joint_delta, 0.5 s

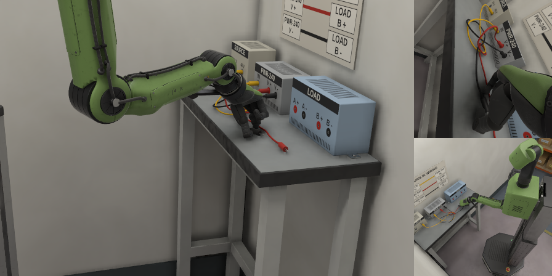R joints 2 -1 97 -53 -37, 525 -166 0, 24 -34 -91, 87 48 5, 20, tips 17 21 107, 17 69 108, 6 43 74, -10 40 66. Torso joints 759. Base. Camera -393 -1028 460, 62 70 -36, 76 -65 4

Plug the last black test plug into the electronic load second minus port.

R526510489441680497t501504500i500500500m500500499r500500499 B500500500
